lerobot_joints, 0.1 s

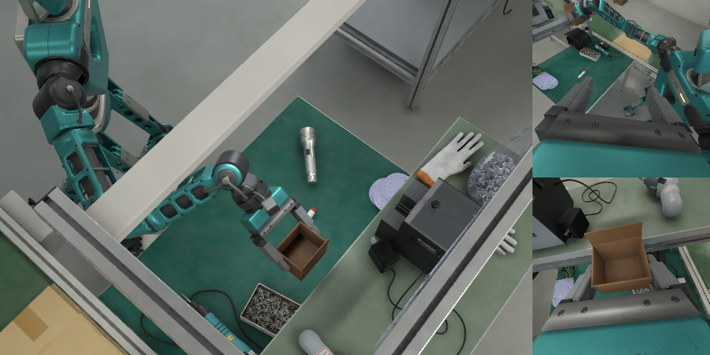R joints 52 66 -21 92 30 -87 -135, 533 -587 1122, 58 -58 -58, -71 -71 0, 84. L joints 97 36 -44 89 -45 91 -30, 371 75 1318, -21 -83 -52, -96 26 -3, 94. Torso joints 186. Camera 442 -992 2269, 3 44 -90, 100 -8 0
{"right_j1.pos": 51.7, "right_j2.pos": 65.6, "right_j3.pos": -20.5, "right_j4.pos": 91.8, "right_j5.pos": 30.0, "right_j6.pos": -86.6, "right_j7.pos": -135.2, "right_grip.pos": 89, "left_j1.pos": 97.3, "left_j2.pos": 36.4, "left_j3.pos": -44.0, "left_j4.pos": 88.6, "left_j5.pos": -44.9, "left_j6.pos": 91.3, "left_j7.pos": -29.6, "left_grip.pos": 100, "t1.pos": 185.7}

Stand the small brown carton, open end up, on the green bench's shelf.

{"right_j1.pos": 58.9, "right_j2.pos": 64.6, "right_j3.pos": -21.3, "right_j4.pos": 88.6, "right_j5.pos": 30.2, "right_j6.pos": -89.4, "right_j7.pos": -140.1, "right_grip.pos": 87, "left_j1.pos": 97.3, "left_j2.pos": 36.4, "left_j3.pos": -44.0, "left_j4.pos": 88.6, "left_j5.pos": -44.9, "left_j6.pos": 91.3, "left_j7.pos": -29.6, "left_grip.pos": 100, "t1.pos": 185.7}
